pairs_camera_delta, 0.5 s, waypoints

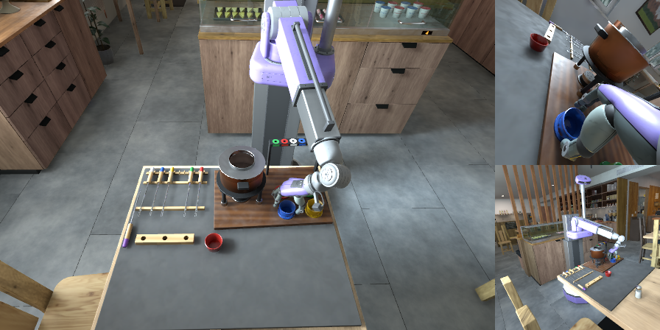R 135 142 947, -2 69 73, -90 -32 28, 64, tips 15 8 122, 24 87 123, 6 87 123, -8 32 79, -18 32 70. Base. Camera 841, 3 -69 -72

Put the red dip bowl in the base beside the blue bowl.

position x=-37 y=+9 z=-58 rotation rx=-0.4 ry=+0.8 rz=+1.0 grip=+6 thumb thumb_x=+0 thumb_y=-3 thumb_z=+0 index index_x=+0 index_y=+3 index_z=+0 middle middle_x=+0 middle_y=+3 middle_z=+0 ring ring_x=+0 ring_y=+0 ring_z=+0 little little_x=+0 little_y=+0 little_z=+0
